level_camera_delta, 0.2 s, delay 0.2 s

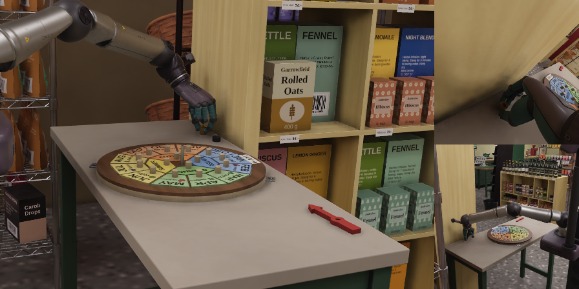R -18 415 1720, 11 99 11, 85 -4 -52, 13, tips 15 29 125, 24 57 126, 7 57 125, -10 40 65, -22 40 59. Base. Camera 437, 1 26 97, 100 -5 0

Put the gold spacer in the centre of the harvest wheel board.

R497447472501499500487t501510497i499495498m499497498r500500496l501501496
